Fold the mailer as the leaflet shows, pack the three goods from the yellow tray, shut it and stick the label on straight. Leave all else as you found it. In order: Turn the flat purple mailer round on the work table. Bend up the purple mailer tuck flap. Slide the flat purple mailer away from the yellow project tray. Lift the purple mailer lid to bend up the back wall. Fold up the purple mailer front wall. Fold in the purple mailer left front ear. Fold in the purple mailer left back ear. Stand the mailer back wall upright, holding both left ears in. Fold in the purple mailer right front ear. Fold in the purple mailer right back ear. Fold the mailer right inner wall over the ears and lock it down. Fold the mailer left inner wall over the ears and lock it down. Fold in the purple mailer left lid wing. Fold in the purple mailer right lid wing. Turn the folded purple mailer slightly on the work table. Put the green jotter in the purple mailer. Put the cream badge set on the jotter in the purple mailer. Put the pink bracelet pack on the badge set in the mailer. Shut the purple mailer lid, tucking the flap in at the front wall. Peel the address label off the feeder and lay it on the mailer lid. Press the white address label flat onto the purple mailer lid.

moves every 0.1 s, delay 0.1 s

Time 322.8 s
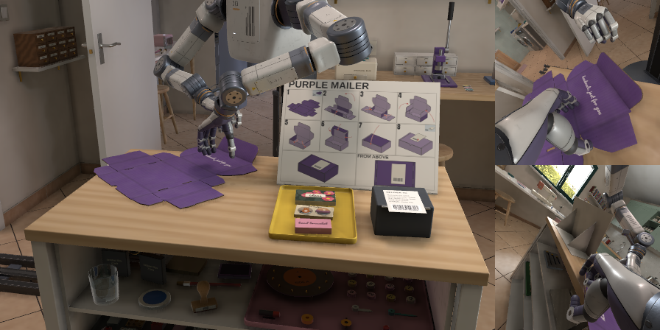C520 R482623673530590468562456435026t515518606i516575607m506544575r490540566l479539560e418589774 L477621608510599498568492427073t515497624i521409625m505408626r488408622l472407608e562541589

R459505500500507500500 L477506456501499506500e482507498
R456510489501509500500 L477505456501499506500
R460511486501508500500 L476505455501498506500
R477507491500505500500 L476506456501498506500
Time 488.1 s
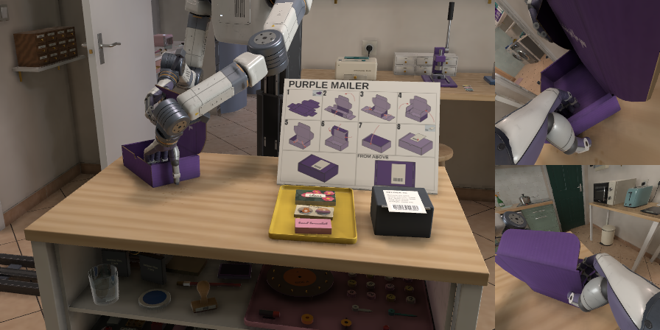C520 R435602638539574445418500442032t515529625i521582625m504570625r488561622l472565609e440595757 L442632591508600503555498417062t515492624i521414626m504417624r488414622l473412609e511550604

Rt500504500r500495500l501494500 Li500505500
Rt500504500r500495500l501494500
Rt500503499i500498500r499503500l500501500
Rt502518493i500489499m501495499r500515500l500514500 Lm496482504
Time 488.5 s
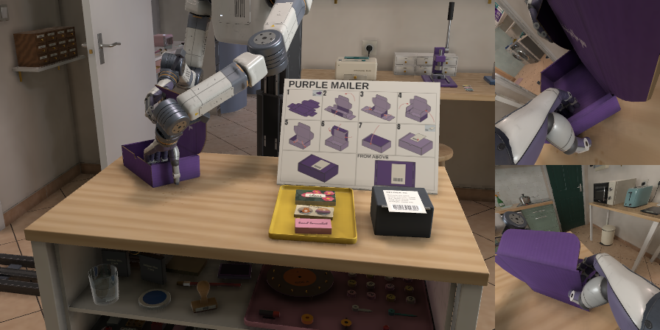C520 R435602638539574445418500442029t515532625i521582625m504570625r488556622l473558610e440595757 L442632591508600503555498417062t515492624i521414626m504417624r488414622l473412609e510550604

Rt504532485i499481497m501490497
R497503496i499482497
Rt502517493i500489498m500490497r500501500l500501499
Rt501511495i500492498m500489496r500498500
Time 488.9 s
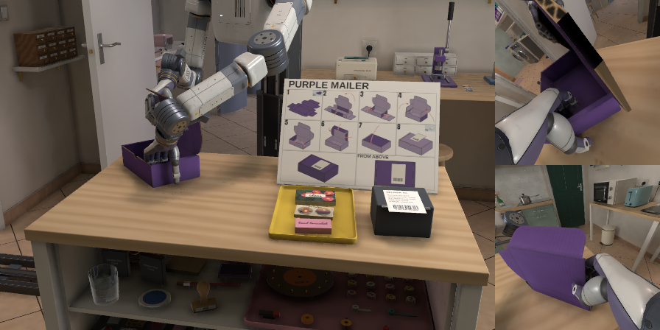C520 R436603638539574445418500442002t516550618i520569624m505565624r488570622l472571610e440595757 L442632591508600503555498417061t515492624i521414626m504417624r488414622l473412609e511550604

Rm500489496l500498500
Rt501509496i500494499m500489496r500497500l500498500 Li500505500
Rt501514494i500492499m500489496r500497500l500498500
Rt501510496i500495499l500498500
Rt502514493i500493498m501489495
Rt501513494i500494498m501490495 Lm496481503
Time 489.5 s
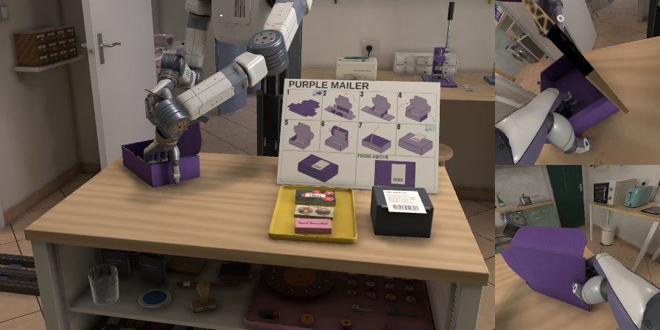C520 R436602638539574445418500442000t516549620i521566624m504562624r488566622l472568609e440595757 L442632591508600503555498417062t515492624i521414625m504417624r488414622l473412609e511550604

Rt502516492i500492498m501489495
Rt501511495i500495498m500490495
Rt500512495i500493498m500488495r500498500l500498500
Rt501514494i500492498 Li500506500
Rt501518491i500490497m501486494 Lm497482504
Rt502521488i500488496m501486493 Li500507500
Rt502523487i500487496m501485493
Ri500486496m501484492r500499500l500499500
hold
Rm501483492
R496504497t501522488i499487495 Lm496481504
Rt500514493i500491497m501486493
Rt500518491i500489496m502485492
Rt501522489i500487496m502484492
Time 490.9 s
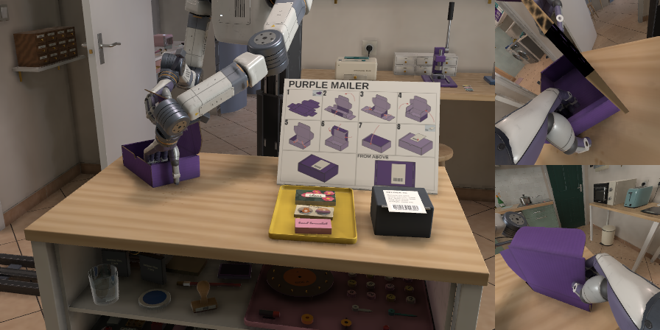C520 R435602638539574445418500442000t516549621i521565624m503561625r488563622l472565609e440595757 L442632591508600503555498417061t515492624i521415625m504417624r488414622l473412609e511550604

Rt501523487
Rt501520489i499488496m501486493
R495505498t500508496i500495498m501494497
R492505501502500500500t500499500i500501500m500501500r500501500l500501500e490498505
R487505508502498500500t500497500i500503500m500503500r500503500l500503500e481495513
R482504516501495500500t498496500i500505500m500505500r500505500l500505500e475493522
R478501522500492499500t498477501i500515501m500514500r500513500l500513500e468488529
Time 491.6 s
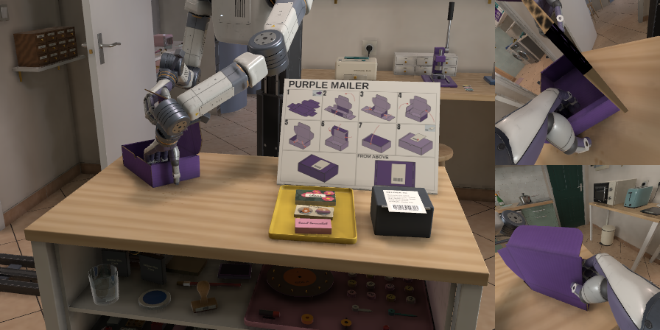C520 R434603640539575446419500441005t517546622i521568624m503563625r488564622l472566609e436594759 L442632591507600503555498417061t515492624i521415625m504417624r488414622l473412609e511550604

R475497524501490499500t498468501i500518501m500513500l500512500
R475495520502489501500t499475502i500510501r500509500l500509500
R478495514504489503500t500489501i500499500 Li499505500
R481496509505490504500i500493500
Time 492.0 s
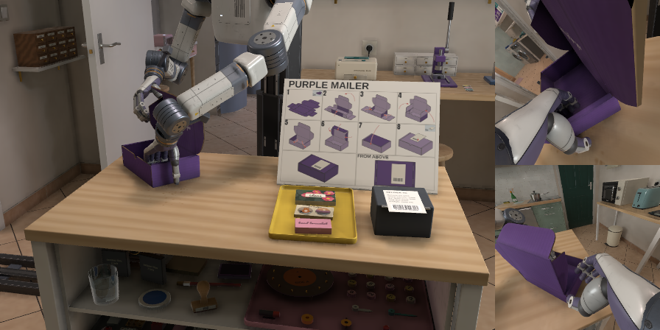C520 R424601651546576454429500430049t515516624i521584625m503577625r488577622l472580609e418585771 L442632591508600502555498417061t515492624i521415625m504417624r488414622l473412609e511550604

R482496508506491504500
R487498504504494503500
R492500500502497501500m501500501
Rl501500500
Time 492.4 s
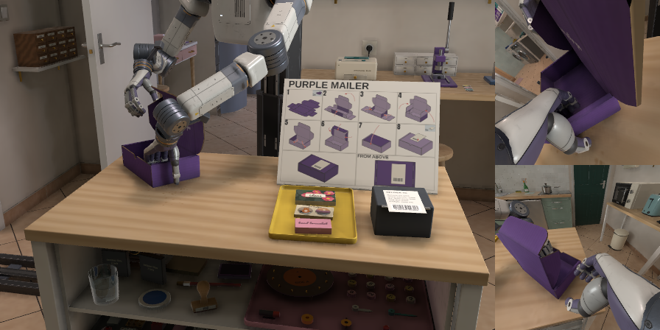C520 R419599656546581463437500422046t515516624i521578625m503577625r488578622l472580609e410580773 L442632591508600503555498417061t515492624i521415625m504417624r488414622l473412609e511550604

R497503496 Li499504500
hold
hold
R495507483502490504500t500492500i500508500m500508500r500508500l500506500 L500497496t500494500i500507500m499498503r500505500l500506500
R494509470502479509500 L499473495i500506500m500502502e510480485
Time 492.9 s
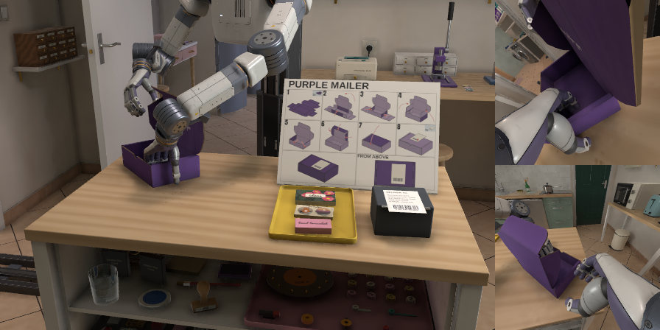C520 R419599655546581464438500421047t515516624i521578625m504578626r488578622l473580609e408580770 L443631591508600502555497417060t515492624i521417625m504416624r488414622l473412609e512549603

R493508465502474512500 L497456493500497495500i501504500m501505499r500505500l500505500e511471483
R496507471502474512500l500503500 L503450491503494496500t500496500i500502500m501500499r500504500l500503500e513475486
R499505478502475512500 L510456489507488495500t501484498i500509499m500502499e512483490
R499505481502475511500 L515467484510484494500t502473495i499514498m500506499l500501500e511488493
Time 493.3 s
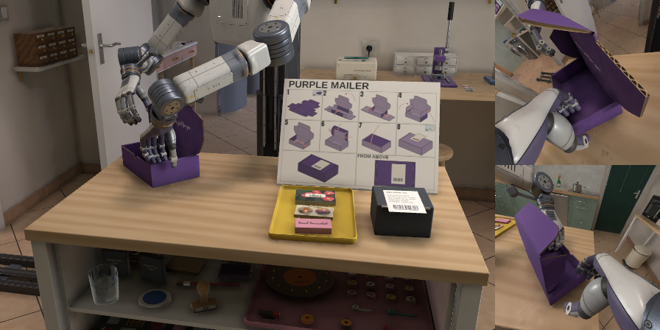C520 R416603643541590483472495404062t515508624i521585625m504585626r488586622l472588609e398573754 L443614588514599505560496420051t515485624i521423625m504416625r488420622l473419609e518540597

R499507481503474511500 L518477478513480494500t500502500i500498500m500505500
R498507482503474512500 L522484477515477493500t499508501i500494501m500501500
R499507485502474512500 L529487481516475492500t499516502i501491501m500501500
R500506487502475511500 L538486486516476492500
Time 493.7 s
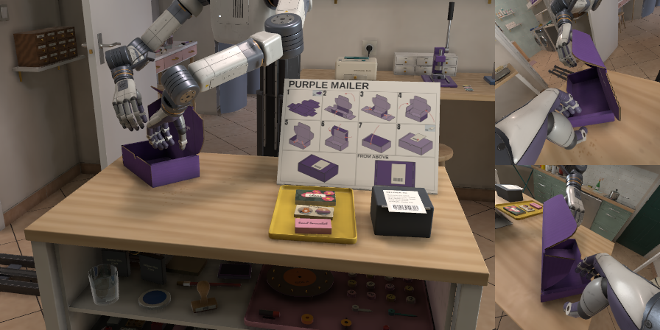C520 R416606635529596500510497401062t515508624i521586625m504585626r488586622l472588609e394567740 L452604580518594529581503442041t515479624i521425625m504420625r488421622l473420609e526538595

R501507487502476511500 L547486491515476493500i500498500m500502500
R501510487501477511500 L552489495515476493500e559493498
R501519489501480509500 L553494501516476493500e562492502
R500528492501485507500 L548500509516477494500e560493508
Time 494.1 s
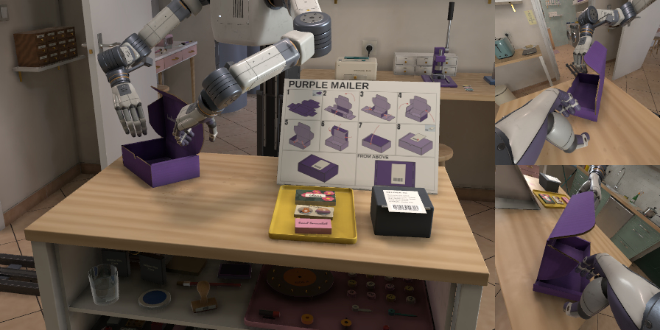C520 R416609630512599509543503410062t515508624i521586625m504585626r488586622l472588609e396563727 L472598578511583555597503475047t515484624i521422625m504422625r488421622l473420609e549535595

R500541496501490504500 L538508521515477495500e556495512
R500546498500495502500 L527513527513479497500
R500539500 L515511519509487498500
R499526500500500501500 L505505506
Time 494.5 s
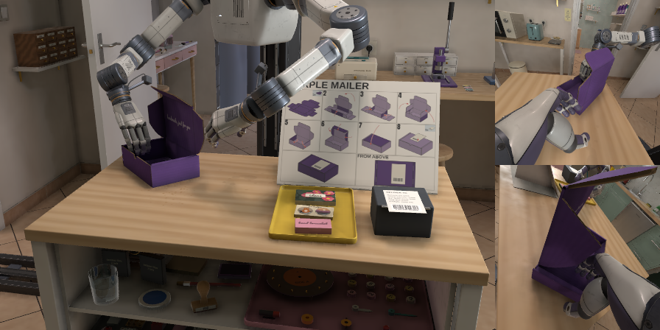C520 R416626629505599512554507416062t515508624i521586625m504585626r488586622l473588609e402566722 L486601588495569572600500507047t515484624i521422625m504422625r488421622l473420609e568534600

R499517499
R499516500 L499501500500500500500
R499520502
R499526503m499504502l499501499
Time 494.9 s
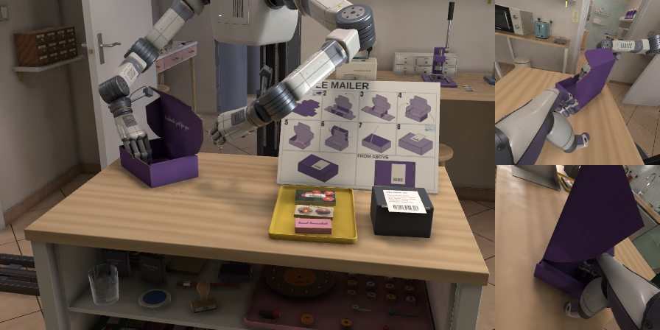C520 R416631628505599509554505416060t515508624i521585625m505582624r488585622l473588609e404567721 L486601589494568573600499509047t515484624i521422625m504422625r488421622l473420609e568534600

R498527504m498506502 L498502497
Rm498508503r499503500
R497526505i500503501m498509503r499504500l500499500
Rm498511504l500500501
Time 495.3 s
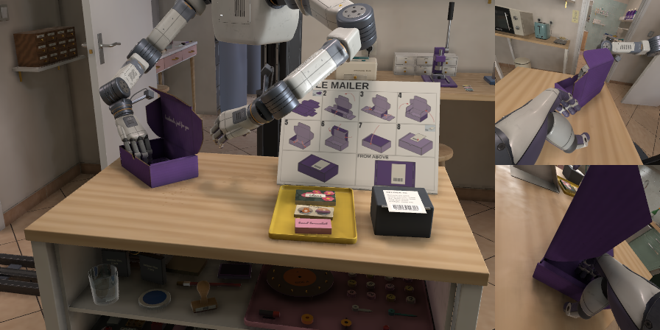C520 R416632627506600505554501416058t515508624i521583625m505580623r488583621l472589609e404568722 L487601590494568573600500509047t515484624i521422625m504422625r488421622l473420609e568534600

Ri500504501m497512504r500504500
Ri500505501m497514504r500503500l500499500
Rm497515504l500499500 L496503495
Rm497516504 L496504494
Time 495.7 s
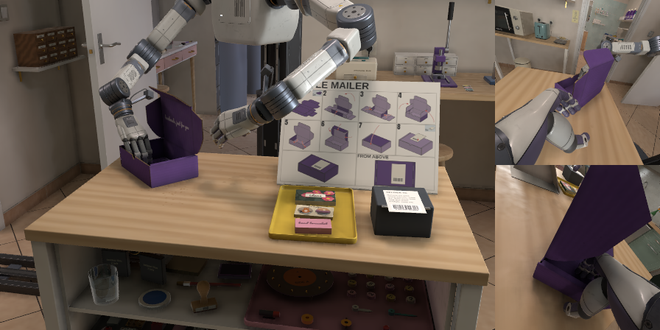C520 R416632627506600505554501416058t515508624i521583625m505580623r487587621l473588609e404568722 L487601590494568573600500509047t515484624i521422625m504422625r488421622l473420609e568534600

Ri501506501m497517504r500499500 L495505493
Rm497518504
Ri501506501m496519505r500498500
Ri501506501m496520504
